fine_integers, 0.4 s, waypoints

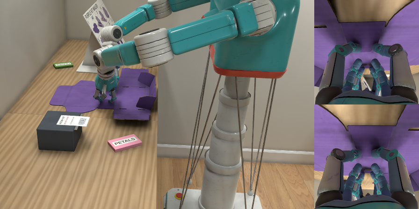R 517 -5 827, 0 43 -90, -75 59 29, 30, tips 0 -21 122, 20 0 122, 0 22 123, -23 0 123. L 508 96 828, 8 -43 -90, 67 69 -27, 33, tips 0 24 124, 22 0 123, 0 -22 123, -23 0 123. Base. Camera 282 1343 1433, 2 -89 -45, -100 -5 6
51718,-472,82664,-11971,26390,6010,2978,0,-2099,12197,2000,0,12205,0,2219,12256,-2274,0,12290,50779,9593,82809,10045,26783,-5622,3258,0,2373,12350,2189,0,12311,0,-2225,12306,-2277,0,12346,0,0,0

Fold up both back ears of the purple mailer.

51637,-166,83030,-11987,26423,6081,6540,0,-4603,12264,4613,0,12264,0,4006,12264,-4006,0,12289,50598,10005,82860,10040,26835,-5726,3747,0,2903,12493,3435,0,12609,0,-2235,12310,-2321,0,12356,-1,-1,2
